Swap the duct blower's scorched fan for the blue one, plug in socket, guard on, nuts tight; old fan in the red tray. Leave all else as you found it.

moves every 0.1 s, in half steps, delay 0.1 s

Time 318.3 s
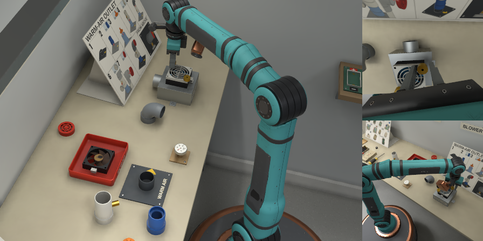C545 R514806629500600500487500599034

R502496496500366500500
R500496496500368500466
R500498498502428500500
R502498498502510500500
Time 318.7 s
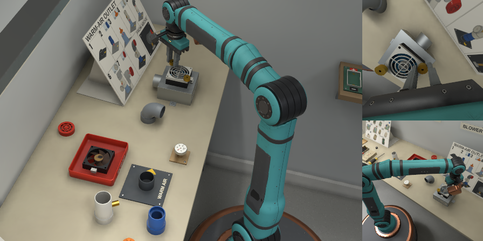C545 R514806629500600500423501564025

R502498498502584500500
R502498498500616502500
R502496498500626502500
R502496498500626500500
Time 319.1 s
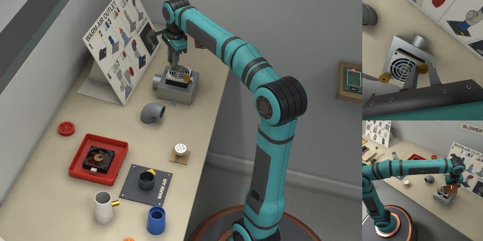C545 R514806629500600500469499595026

R500496498498608500500
R500498498500582500500
R500498498500552502500
R502498498500526500500
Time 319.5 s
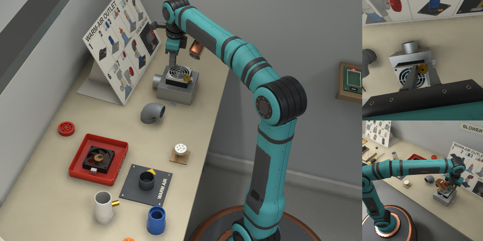C545 R514806629500600500523500597025

R502498498500510500500
hold
hold
R502498498500456500510
R502498498500410500509
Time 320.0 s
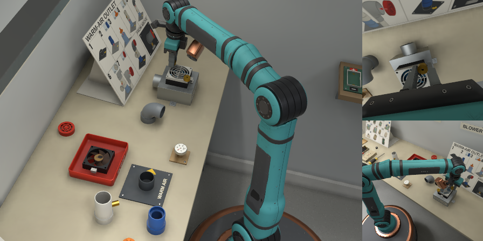C545 R514806629500600500527500596025

R502498498500374500500
R500496496500366500500
R500496496502366500500
R500496496502368500466
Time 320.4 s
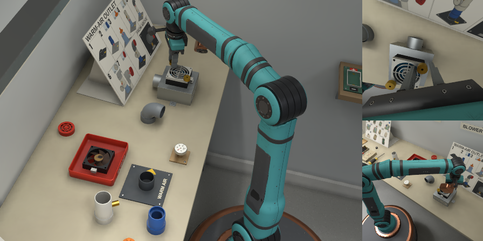C545 R514806629500600500448501586034

R502496498502428500500
R502496498500512500500
R502496498500584500500
R502496498500616500500
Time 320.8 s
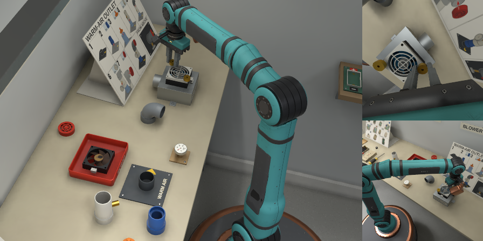C545 R514806629500600500431500573025

R502496498500624500500
R500496498500626500500
R500498498500608500500
R500498498500584500500
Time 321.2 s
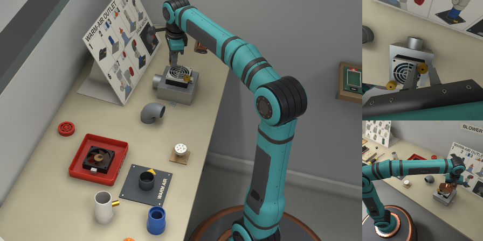C545 R514806629500600500504500600026

R502498498500552502500
hold
R502498498500508500500
hold
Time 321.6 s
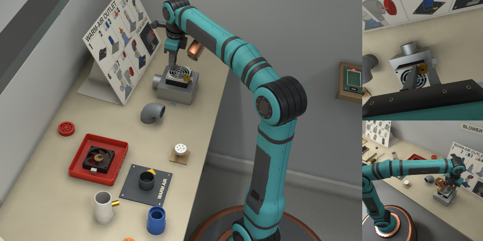C545 R514806629500600500527500596025

hold
R502498498500456500510
R502498498500410500509
R502496496500374500500
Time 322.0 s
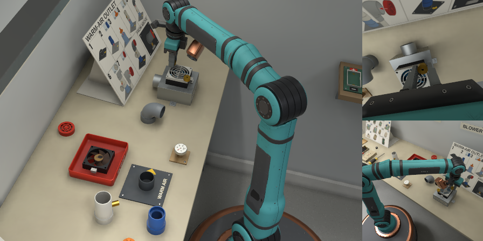C545 R514806629500600500515500599035

R500496496500366500500
R500496496502366500500
R500498498502368500466
R502498498502428500500
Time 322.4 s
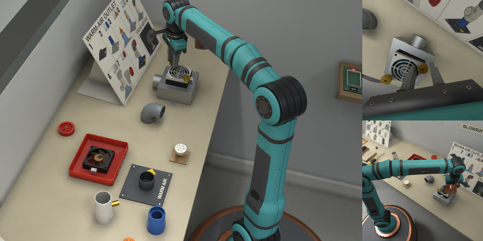C545 R514806629500600500440500580026

R502496498500512500500
R502496498500584500500
R502496498500616500500
R502496498500624500500
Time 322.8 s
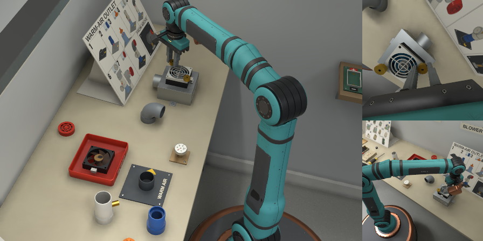C545 R514806629500600500444500583025

R500496496500624500500
R500498498500600500500
R500498498500564500500
R502498498500536500500
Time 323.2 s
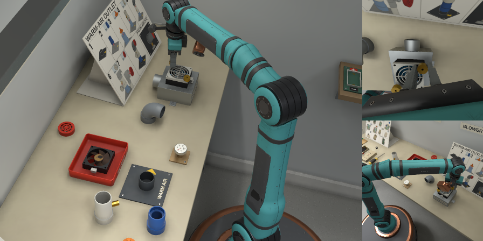C545 R514806629500600500508500600026

R502498498500522502500
R502498498500520502500
R502498498500518500500
R502498498500514500500
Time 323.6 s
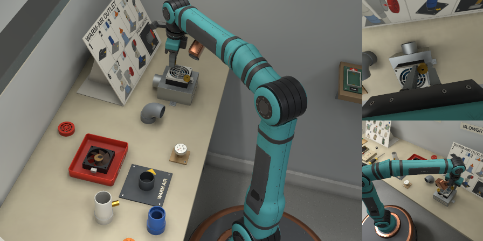C545 R514806629500600500522500597025

hold
hold
hold
R500498498500456500510
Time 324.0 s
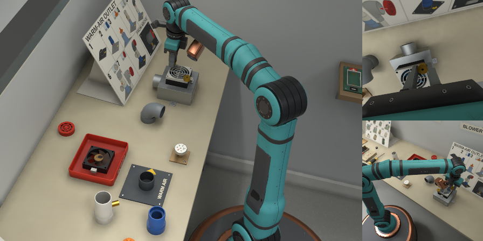C545 R514806629500600500527500596025

R500498498500412500509
R500496498500374500500
R502496496502366500500
R502496496502366500500
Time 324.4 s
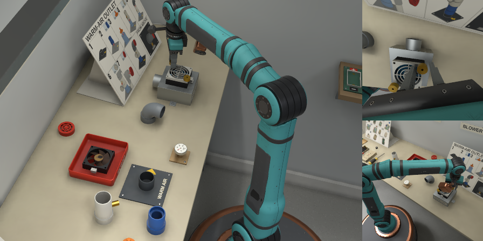C545 R514806629500600499467501594034

R502498496502368500466
R500498498500428500500
R500498498500510500500
R502498498500584500500
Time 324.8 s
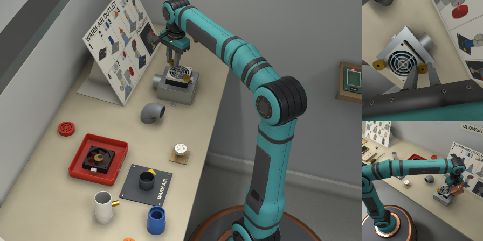C545 R514806629500600500426500567025

R502498498500616500500
R502498498500626500500
R500498498500626500500
R500496498500608500500
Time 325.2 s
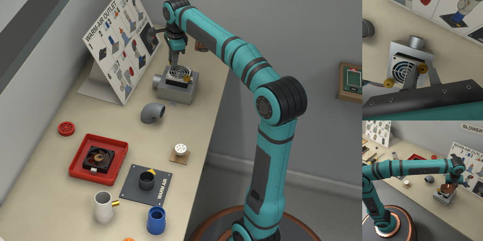C545 R514806629500600500488500599025

R500496498500584500500
R502496498500552500500
R502496498500526500500
hold
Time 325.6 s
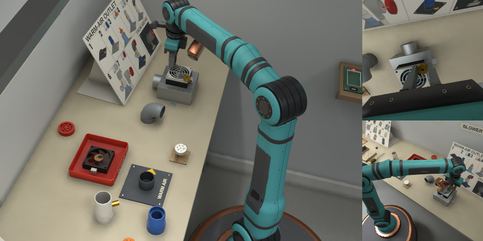C545 R514806629500600500526500596025

hold
R502496498500502500517
hold
hold
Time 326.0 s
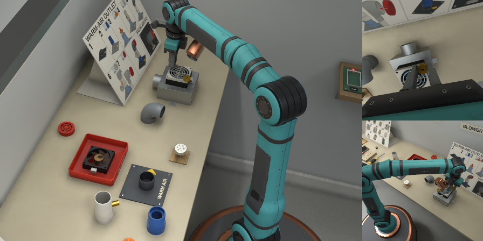C545 R514806629500600500527500596042

R500498496
hold
hold
hold
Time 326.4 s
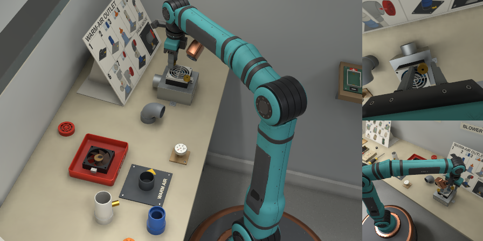C545 R514806629500600500528500596042

R502482498
R502464498
R502438498
R502420498500498500540
R500410498500498502540
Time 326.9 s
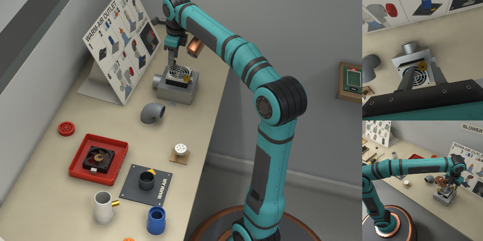C545 R514799629500600500528500596043

R502412498500500500540
R502430496500500500535
R502448496
R500470496
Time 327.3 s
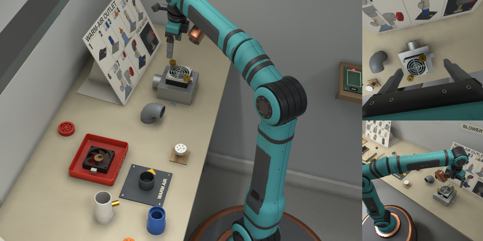C545 R514785629500600500527500596110

hold
hold
R502498498
hold
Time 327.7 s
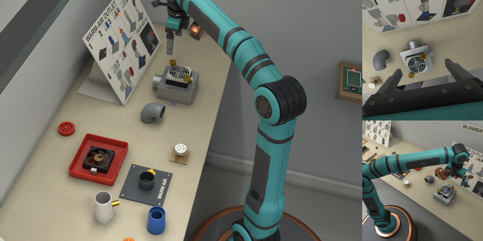C545 R514783629500600500527500596110

hold
hold
hold
hold
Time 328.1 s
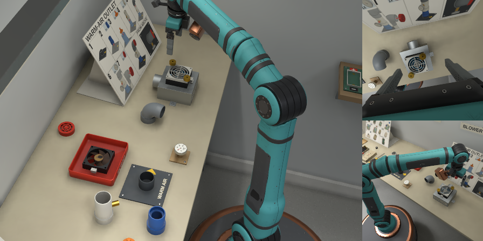C545 R514783629500600500527500596110

hold
hold
hold
hold
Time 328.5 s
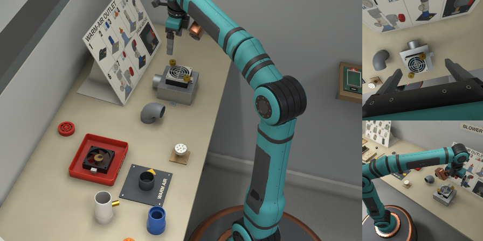C545 R514783629500600500527500596110

done
